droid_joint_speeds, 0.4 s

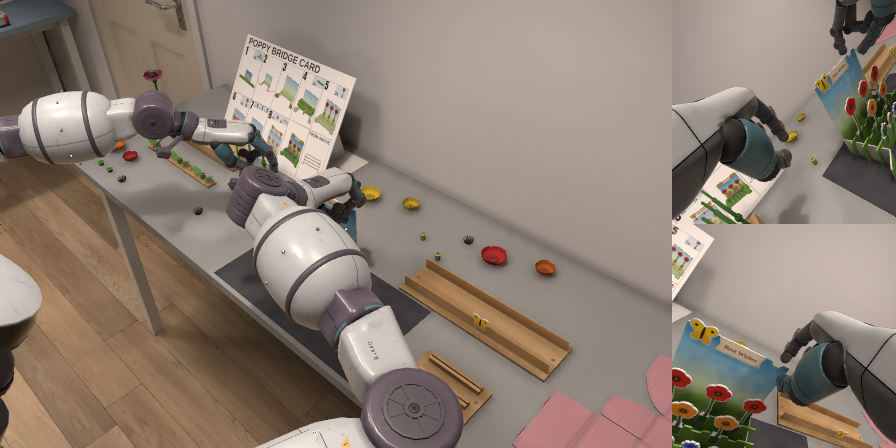R joints 123 11 -82 104 30 -89 81, 781 215 176, 39 6 -92, 91 11 39, 0, tips 24 59 149, 30 102 155, 9 55 93. L joints 94 92 -57 111 95 -32 -4, 720 492 151, 36 -14 -92, -86 33 -38, 0, tips 24 -60 149, 30 -96 155, 8 -54 93. Torso joints 288. Base. Camera 322 -577 922, 37 67 -64, 85 -52 -4

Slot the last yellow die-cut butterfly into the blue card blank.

[-0.11, 0.40, -0.07, 0.13, -0.14, 0.27, -0.04, 1.00, 0.000, 0.000, 0.000, 0.000, 0.000, 0.000, 0.000, 0.000, 0.000, 0.00, 0.00, 0.00, 0.00, 0.00, 0.00, 0.00, 1.00, 0.000, 0.000, 0.000, 0.000, 0.000, 0.000, 0.000, 0.000, 0.000, -0.001, 0.000, 0.000, 0.000]
